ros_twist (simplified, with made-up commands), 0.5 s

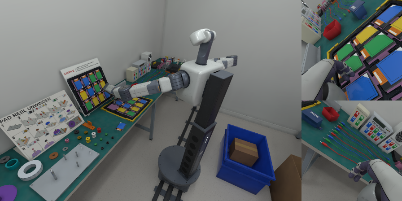R 444 -380 171, 0 0 -100, 94 34 0, 64, tips 15 7 125, 24 86 126, 7 86 125, -10 40 66, -21 39 60. L 635 349 28, 2 1 -100, -40 92 0, 67, tips 15 -5 125, 24 -88 126, 6 -88 125, -10 -40 64, -22 -40 58. Base. Camera -465 890 854, 62 -55 -55, -63 -77 6

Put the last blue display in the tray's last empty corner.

right_twist: {linear: {x: 0.000, y: 0.000, z: 0.000}, angular: {x: 0.00, y: 0.00, z: 0.00}}
right_gripper: {position: 0.064}
right_thumb: {thumb_x: 0.000, thumb_y: 0.000, thumb_z: 0.000}
right_index: {index_x: 0.000, index_y: 0.000, index_z: 0.000}
right_middle: {middle_x: 0.000, middle_y: 0.000, middle_z: 0.000}
right_ring: {ring_x: 0.000, ring_y: 0.000, ring_z: 0.000}
right_little: {little_x: 0.000, little_y: 0.000, little_z: 0.000}
left_twist: {linear: {x: -0.057, y: 0.028, z: 0.035}, angular: {x: 0.00, y: 0.00, z: 0.33}}
left_gripper: {position: 0.067}
left_thumb: {thumb_x: 0.000, thumb_y: 0.000, thumb_z: 0.000}
left_index: {index_x: 0.000, index_y: 0.000, index_z: 0.000}
left_middle: {middle_x: 0.000, middle_y: 0.000, middle_z: 0.000}
left_ring: {ring_x: 0.000, ring_y: 0.000, ring_z: 0.000}
left_little: {little_x: 0.002, little_y: 0.002, little_z: 0.003}
cmd_vel: {linear: {x: 0.000, y: 0.000}, angular: {z: 0.000}}
